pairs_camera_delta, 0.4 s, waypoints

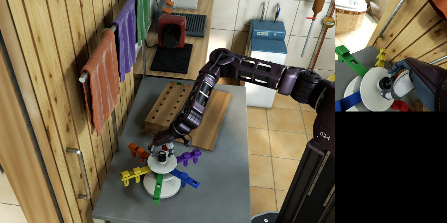R -21 160 1241, -1 76 65, -100 -4 3, 42, tips 12 12 104, 20 66 106, 6 66 105, -8 34 56, -18 33 50. Base. Camera 1093, 2 -76 -65

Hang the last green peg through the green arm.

position x=+2 y=-66 z=-56 rotation rx=+0.0 ry=+0.0 rz=+0.0 grip=-1 thumb thumb_x=+0 thumb_y=+0 thumb_z=+0 index index_x=+0 index_y=+0 index_z=+0 middle middle_x=+0 middle_y=+1 middle_z=+0 ring ring_x=+0 ring_y=+0 ring_z=+0 little little_x=+0 little_y=+0 little_z=+0 | base forward=+0 left=+0 turn_left=+0.0
